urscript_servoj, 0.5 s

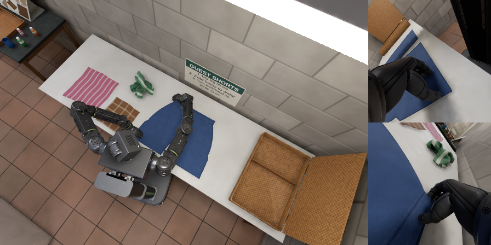R joints 66 12 -67 31 98 -58 -73, 662 -99 20, 8 -2 -100, 26 97 0, 49, tips 13 8 104, 17 70 105, 3 70 105, -10 71 102, -24 72 92. L joints 82 57 -124 131 82 -31 -40, 274 118 19, 0 0 -100, 26 97 0, 49, tips 13 -9 104, 18 -70 105, 4 -70 105, -10 -70 102, -23 -72 92. Torso joints 726. Base. Camera -55 -340 1583, 33 8 -94, 30 -95 3
servoj([1.1469, 0.2170, -1.1728, 0.5451, 1.7031, -1.0101, -1.2771]) # right
rq_move(100) # right
set_thumb([0.013, 0.008, 0.104]) # right
set_index([0.017, 0.070, 0.105]) # right
set_middle([0.003, 0.070, 0.105]) # right
set_ring([-0.010, 0.071, 0.102]) # right
set_little([-0.024, 0.072, 0.092]) # right
servoj([1.4250, 0.9987, -2.1706, 2.2781, 1.4366, -0.5417, -0.7028]) # left
rq_move(101) # left
set_thumb([0.013, -0.009, 0.104]) # left
set_index([0.018, -0.070, 0.105]) # left
set_middle([0.004, -0.070, 0.105]) # left
set_ring([-0.010, -0.070, 0.102]) # left
set_little([-0.023, -0.072, 0.092]) # left
set_torso([0.726])
set_base([0.000, 0.000, 0.0000])

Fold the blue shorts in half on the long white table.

servoj([1.1449, 0.1927, -1.1639, 0.4941, 1.7083, -1.0088, -1.3124]) # right
set_middle([0.004, 0.069, 0.105]) # right
set_ring([-0.010, 0.072, 0.102]) # right
servoj([1.4088, 0.9897, -2.1725, 2.2608, 1.4311, -0.5303, -0.7102]) # left
set_index([0.017, -0.070, 0.105]) # left
set_little([-0.023, -0.072, 0.091]) # left
